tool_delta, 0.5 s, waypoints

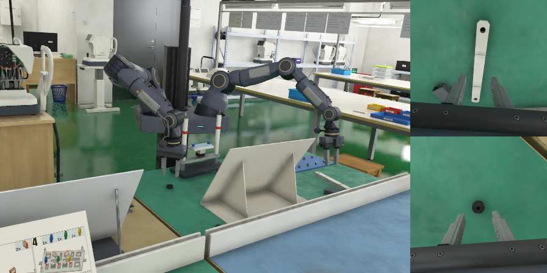R -100 569 1490, 0 100 -1, -96 0 26, 46. L 624 543 1701, 9 98 -19, 90 0 43, 42. Base. Camera 1389, 2 26 96, 100 -7 0

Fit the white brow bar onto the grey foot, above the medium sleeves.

R500500500 L500500579 B500500500
